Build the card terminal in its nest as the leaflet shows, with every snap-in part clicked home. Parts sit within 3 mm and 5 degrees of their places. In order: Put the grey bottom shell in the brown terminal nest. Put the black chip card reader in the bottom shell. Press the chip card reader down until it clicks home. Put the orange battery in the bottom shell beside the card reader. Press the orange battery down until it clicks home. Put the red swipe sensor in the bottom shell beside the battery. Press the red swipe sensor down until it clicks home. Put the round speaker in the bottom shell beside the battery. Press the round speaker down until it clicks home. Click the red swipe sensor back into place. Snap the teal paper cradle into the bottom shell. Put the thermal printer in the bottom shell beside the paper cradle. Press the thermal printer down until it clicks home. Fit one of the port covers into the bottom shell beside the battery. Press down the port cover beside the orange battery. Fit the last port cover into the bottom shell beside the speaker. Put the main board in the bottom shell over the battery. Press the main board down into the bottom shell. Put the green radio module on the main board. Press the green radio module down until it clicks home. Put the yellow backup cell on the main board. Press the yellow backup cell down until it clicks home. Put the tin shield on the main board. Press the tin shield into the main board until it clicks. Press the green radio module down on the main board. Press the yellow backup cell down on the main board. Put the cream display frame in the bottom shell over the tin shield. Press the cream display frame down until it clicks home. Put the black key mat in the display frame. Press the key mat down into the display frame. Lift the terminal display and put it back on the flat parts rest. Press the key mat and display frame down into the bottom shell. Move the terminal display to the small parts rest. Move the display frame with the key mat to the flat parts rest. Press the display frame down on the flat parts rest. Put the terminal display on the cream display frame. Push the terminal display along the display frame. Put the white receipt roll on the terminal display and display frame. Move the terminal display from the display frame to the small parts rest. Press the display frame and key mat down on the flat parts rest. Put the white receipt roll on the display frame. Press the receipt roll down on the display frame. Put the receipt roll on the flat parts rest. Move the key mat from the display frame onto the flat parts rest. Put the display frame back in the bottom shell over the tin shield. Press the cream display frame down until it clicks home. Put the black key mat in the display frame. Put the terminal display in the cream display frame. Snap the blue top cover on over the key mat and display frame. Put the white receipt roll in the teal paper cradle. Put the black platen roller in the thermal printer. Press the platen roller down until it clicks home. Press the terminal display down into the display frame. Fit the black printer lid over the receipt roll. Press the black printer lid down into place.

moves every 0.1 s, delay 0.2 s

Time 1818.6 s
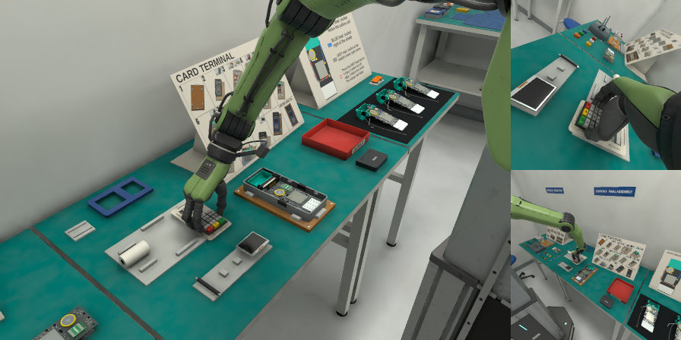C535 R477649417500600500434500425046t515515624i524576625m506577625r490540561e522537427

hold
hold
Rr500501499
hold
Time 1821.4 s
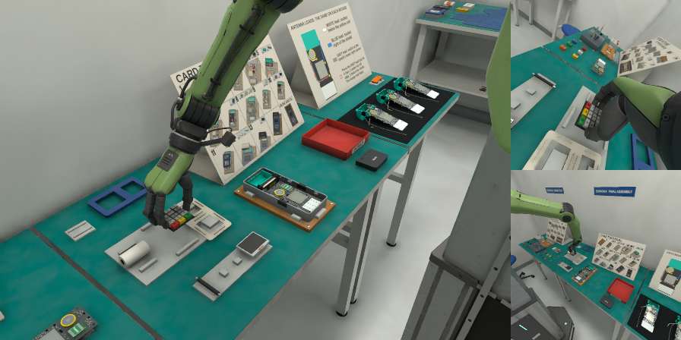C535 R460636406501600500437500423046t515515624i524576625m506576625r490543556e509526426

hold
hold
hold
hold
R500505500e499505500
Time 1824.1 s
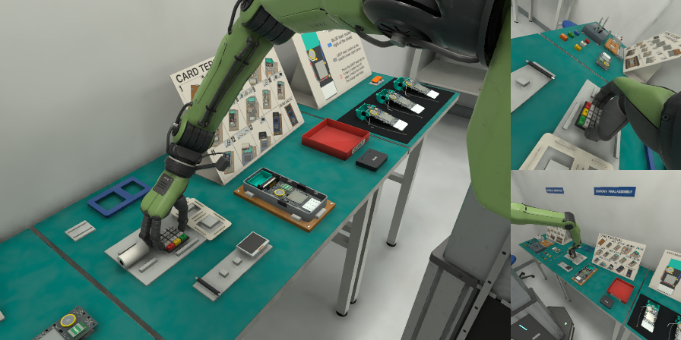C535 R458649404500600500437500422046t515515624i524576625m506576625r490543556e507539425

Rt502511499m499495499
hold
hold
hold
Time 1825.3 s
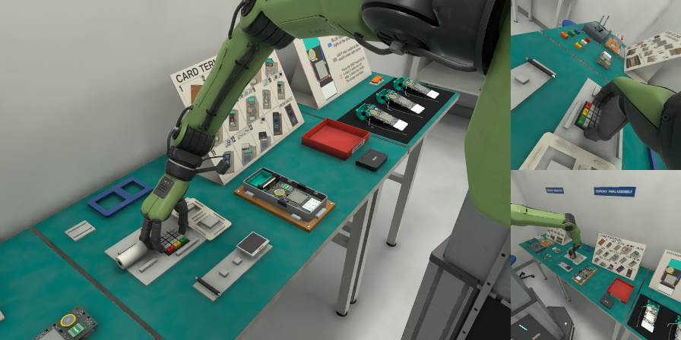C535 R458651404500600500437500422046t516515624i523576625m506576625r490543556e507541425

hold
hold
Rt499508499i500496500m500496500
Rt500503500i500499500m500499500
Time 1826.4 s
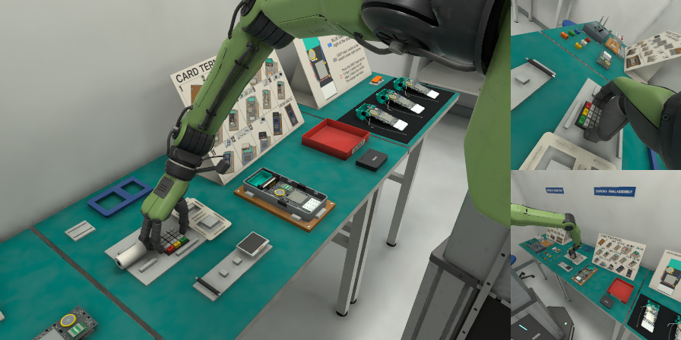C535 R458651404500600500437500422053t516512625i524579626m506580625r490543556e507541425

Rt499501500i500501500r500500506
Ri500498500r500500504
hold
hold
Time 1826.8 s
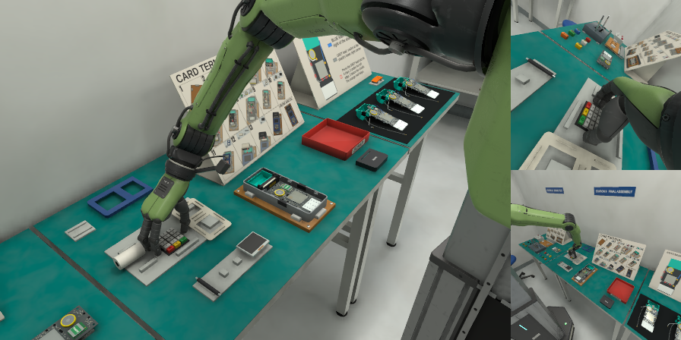C535 R458651404500600500437500422062t515508624i524587626m506584625r490540563e507541425

R500497500e500497500
R500490500e500491500
R500483500e500483500
R501479499e500479500
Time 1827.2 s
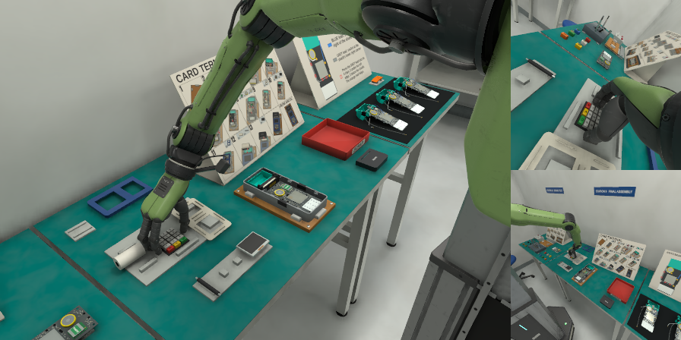C535 R458650404500600500437500422060t515509625i524585626m506584625r490540565e507541425

R501481499r500500501e501481500
R501488500
hold
hold
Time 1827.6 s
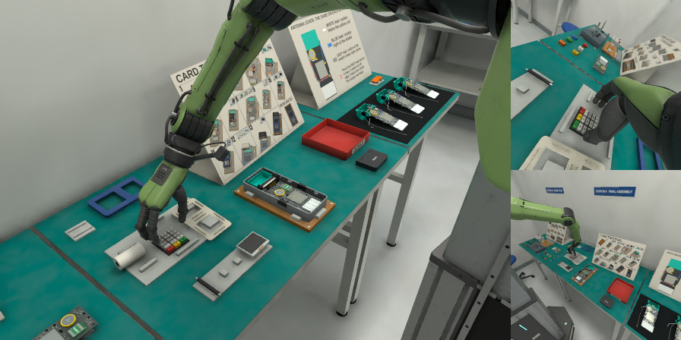C535 R458642404500600500437500422060t515509625i524585626m506584625r490540566e507533425

hold
hold
hold
hold
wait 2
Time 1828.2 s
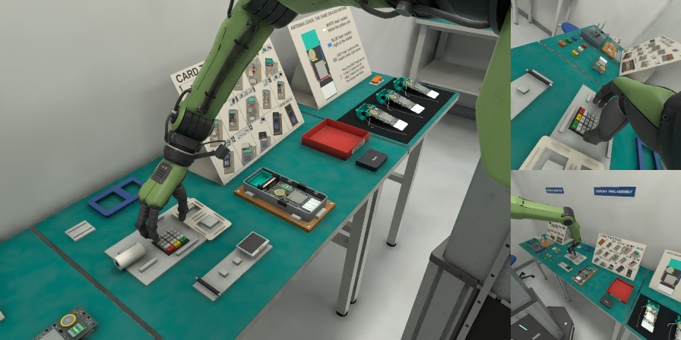C535 R458642404500600500437500422060t515509625i524585626m506584625r490540566e507532425

R500497499
R500491499e500491500
R500483500e499483500
R500475500e497477500
R501471500e496472500
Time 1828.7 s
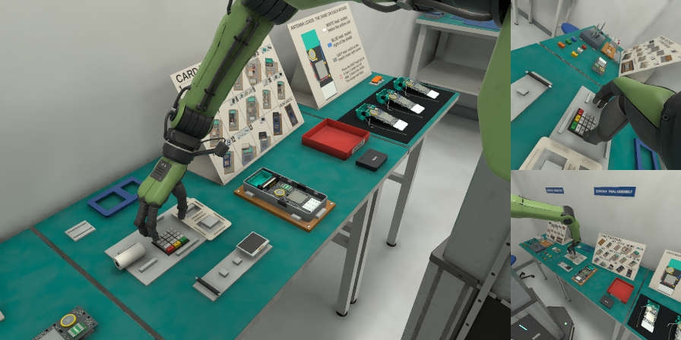C535 R458640404500600500437500422060t515509625i524585626m506584625r490540566e507531425

R501471500e497473500
R502474500e499476500
R502479499e503480500
R502487499
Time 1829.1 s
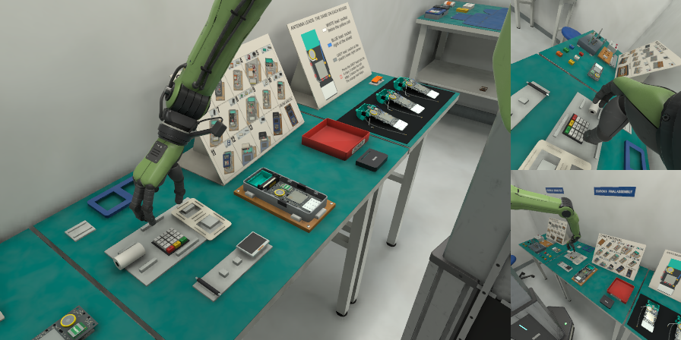C535 R457629404501600499438500422060t515509625i524585626m506584625r490540566e506520425

hold
hold
hold
hold
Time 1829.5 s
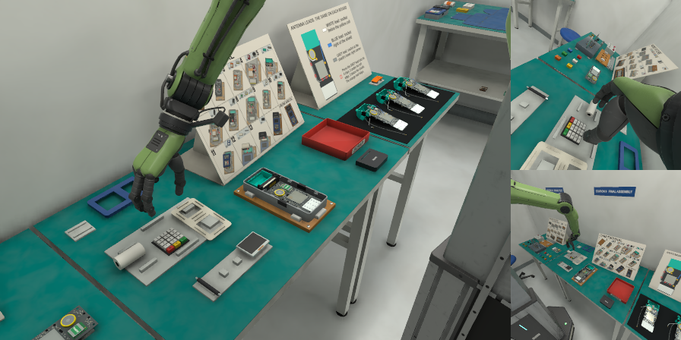C535 R458624404500600500437500422060t515509625i524585626m506584625r490540566e508514425

hold
B500500503
B500500513
B500500526
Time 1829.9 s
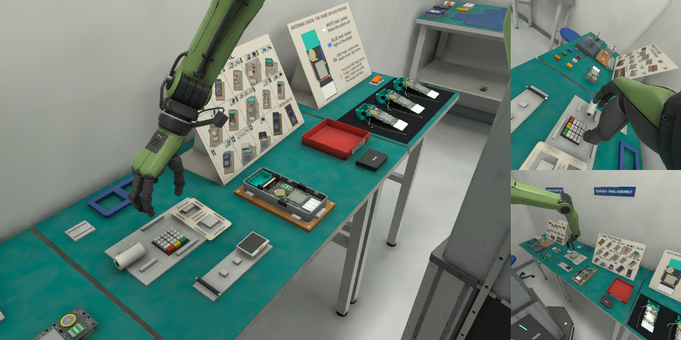C535 R458624404500600500437500422060t515509625i524585626m506584625r490540566e507515425

R499500499 B500500540
R499500498 B500500551
R499499498 B500500561
B500500569
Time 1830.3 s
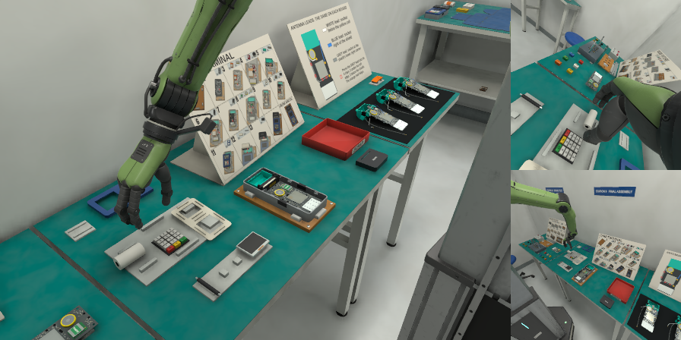C535 R452624393500600500444499417060t515509625i524585626m506584625r490540566e501515420

R500499499 B500500575
B500500579
R500500499 B500500581
B500500580
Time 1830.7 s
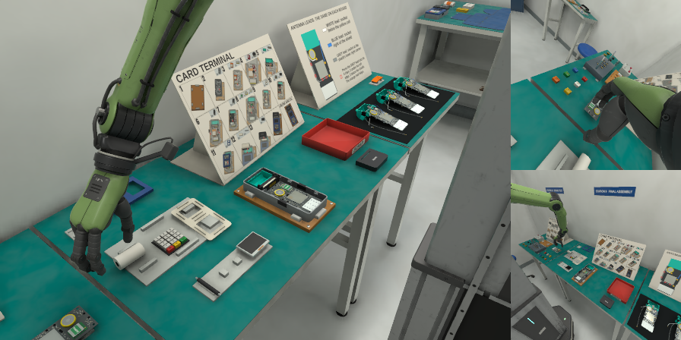C535 R442624365500600500462500408060t515509625i524585626m506584625r490540566e486514403

B500500577
B500500571
B500500564
B500500555
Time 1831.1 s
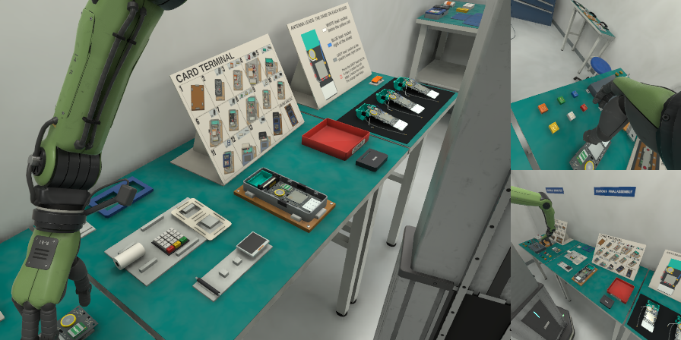C535 R437624333500600500483500401060t515509625i524585626m506584625r490540566e471514379

R500500501 B500500544
B500500531
B500500518
R500500502 B499500505
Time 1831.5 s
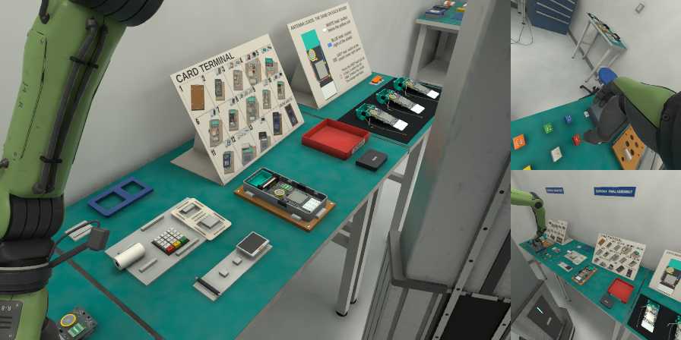C535 R439624311500600500498500400060t515509625i524585626m506584625r490540566e465514360

B492500493
B482500481
B470501471
R501500505 B460501460
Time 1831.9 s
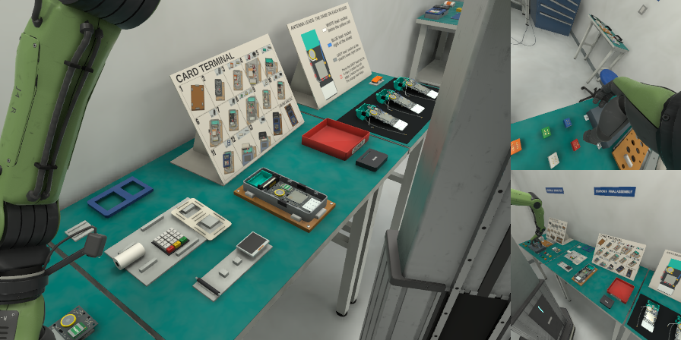C535 R439624312500600500499500400060t515509625i524585626m506584625r490540566e464514358

B451502452
B443503445
R501499501 B437504439
R501499501 B433504437
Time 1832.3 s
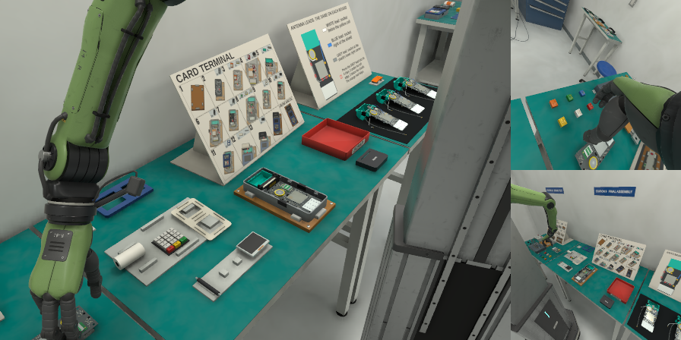C535 R442624347500600500487500401060t515509625i524585626m506584625r490540566e471515386

B430504434
B429504434
B430504434
B434504437
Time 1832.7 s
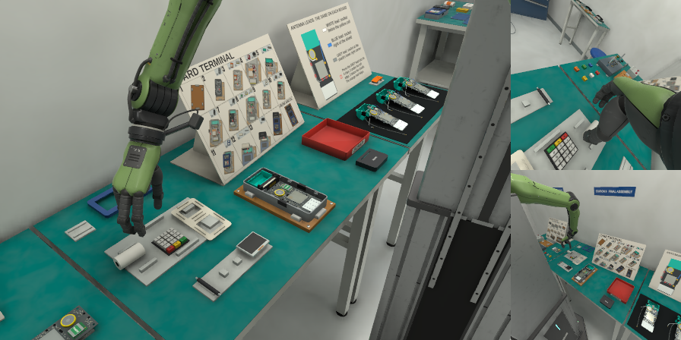C535 R455624400500600500469500405060t515509625i524585626m506584625r490540566e491515431

B439504442
R500500498 B446503449
B454502458
B464502467
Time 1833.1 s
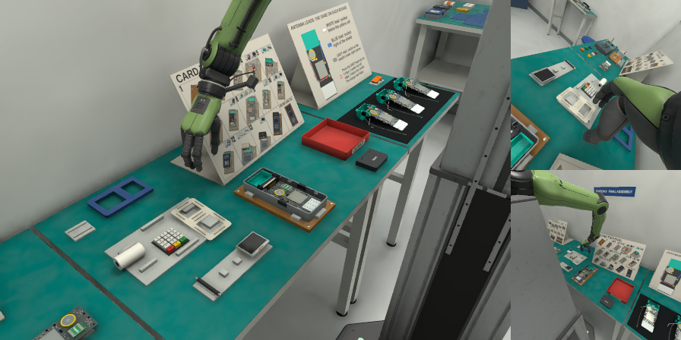C535 R477624448500600499452499412060t515509625i524585626m506584625r490540566e519515473

R499500497 B475501476
R498500497 B485501487
R497500496
hold
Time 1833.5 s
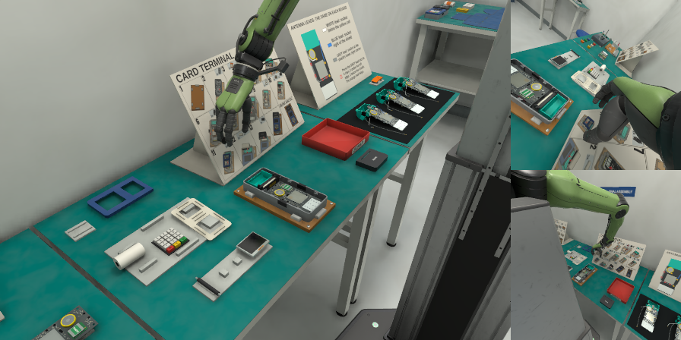C535 R492624470499600499445499417060t515509625i524585626m506584625r490540566e538515494

hold
hold
hold
B500500500
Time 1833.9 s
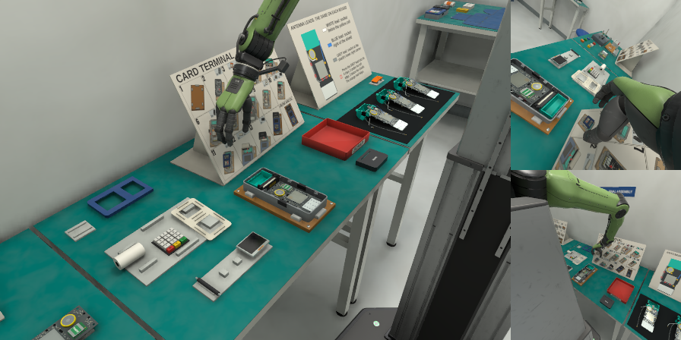C535 R491624469500600500445500417060t515509625i524585626m506584625r490540566e539515496

hold
hold
hold
hold
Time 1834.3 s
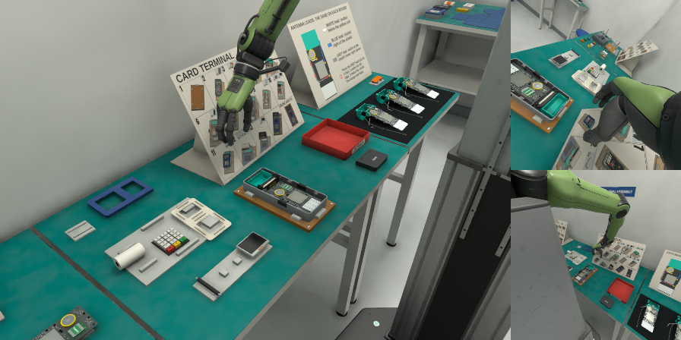C535 R491624470499600500445500417060t515509625i524585626m506584625r490540566e539515496

R494496494t500498500i500502500m501503500
R487491487500501500500t500495500i500504500m501505500
R479486479m500504500
R474482473500502499500t500496500i500504500m500504500
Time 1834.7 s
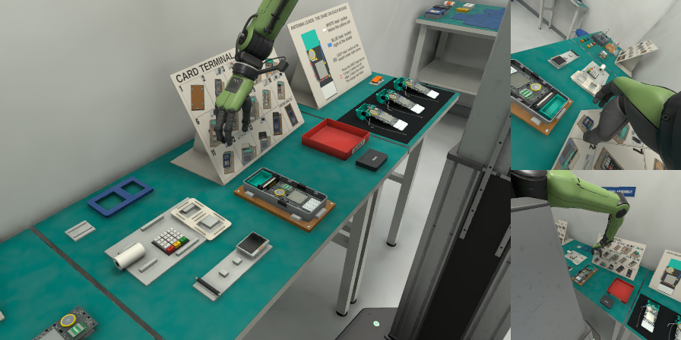C535 R490623468499600500444499417062t515508625i524586626m506586625r490540566e538514495

R472479470t500497500i500503500m500503500
R473478470500502500500t500495500i500504500m500504500
R475479470500502500500i500504500m500504500
R477478469500503500500t500495500i500505500m500505500
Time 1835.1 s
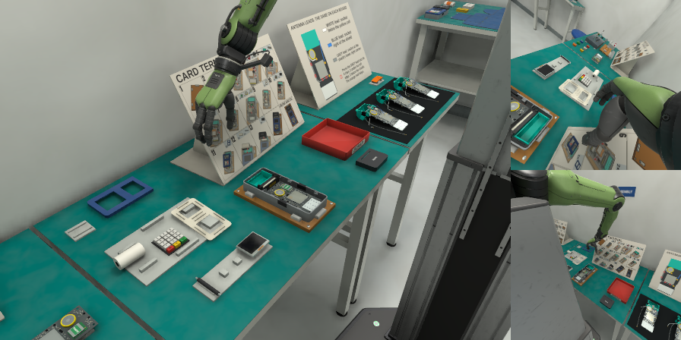C535 R479616457501600500443500418072t515503625i524591626m506591625r490540566e530509492

R478478467
R479477466500502500500
R481476465499502501500
R484477466499503501500
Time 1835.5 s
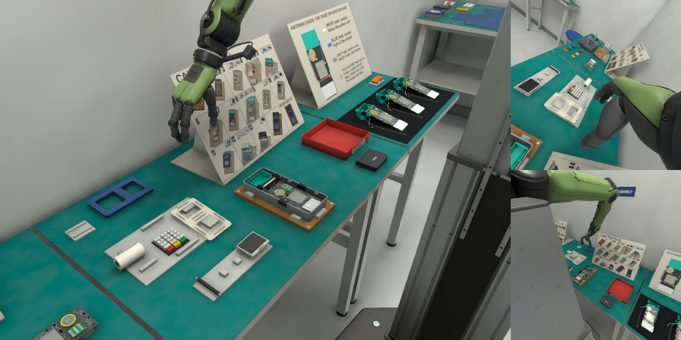C535 R470607444501600500440501420083t515497625i524596626m506596625r490540566e520501485

R489481472
R492486479
R496493488500501500500
hold
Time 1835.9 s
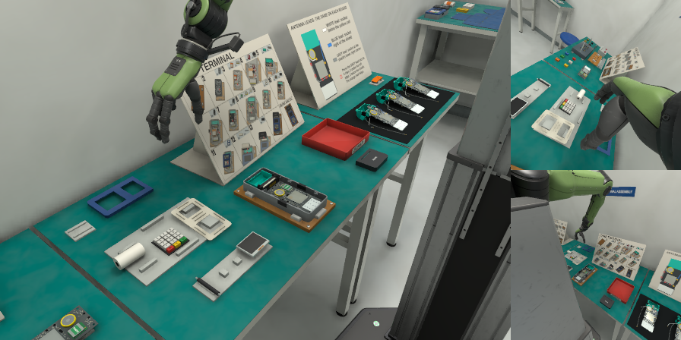C535 R464598431500600500437500422084t515497625i524596626m506596625r490540566e513493478

R500500500
hold
hold
hold
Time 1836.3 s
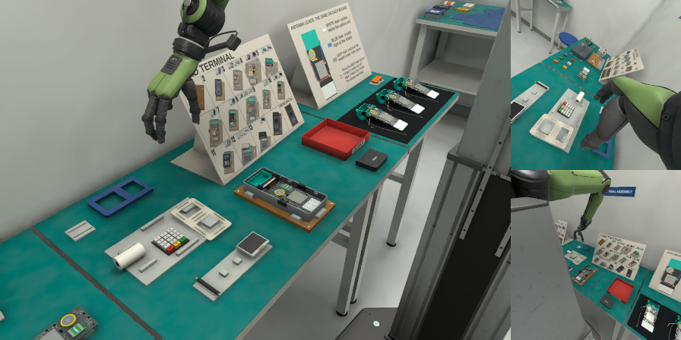C535 R463597429500600500437500423084t515497625i524596626m506596625r490540566e511492476

R500501500
R500505500e501506501
R500511500e501512501
R500517500e500518500
R500523499e501522501
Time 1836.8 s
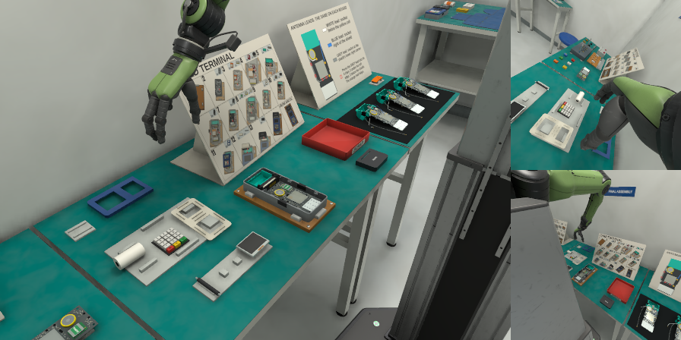C535 R464598429500600499437500423084t515497625i524596626m506596625r490540566e512493477

R500527499e501525502
R500529499e502525502
R499528499e501525502
R498527499e501524501
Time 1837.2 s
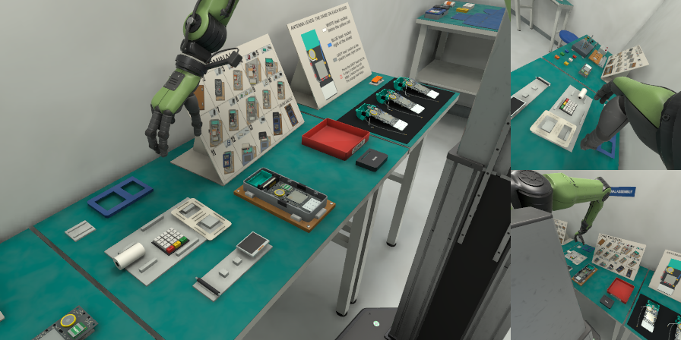C535 R464606429500600500437500423084t515497625i524596626m506596625r490540566e512501477

R498527499e501524501
R498526498e500523500
R498527498e501524501
R498526498e500523501
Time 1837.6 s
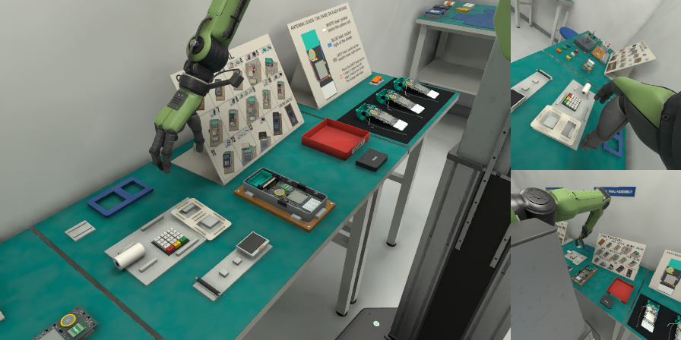C535 R464617429499600500436499423084t515497625i524596626m506596625r490540566e512511477

R498527498e501524501
R498527498e501524501
R498526499e501524501
R498526499e500523500
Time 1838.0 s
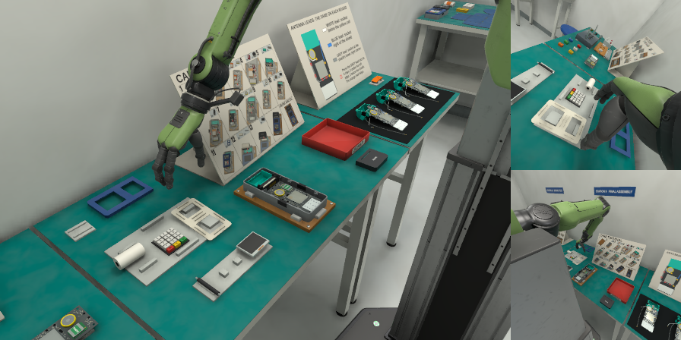C535 R464627429499600500436499423084t515497625i524596626m506596625r490540566e512521477

R498527498e500524501
R498525498e500523500
R498521498e499522499
R498515499e499516499
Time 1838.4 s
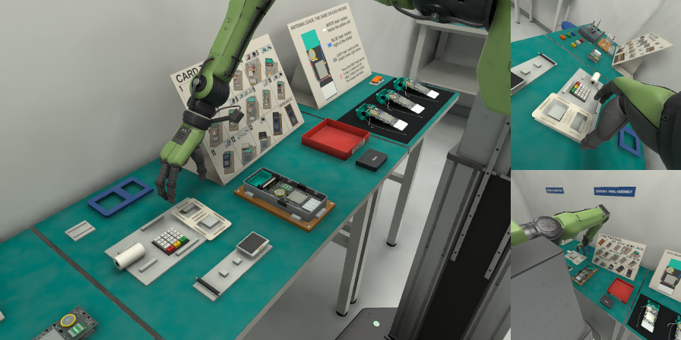C535 R464637429500600500436500423084t515497625i524596626m506596625r490540566e512531477

hold
R501501500
hold
hold
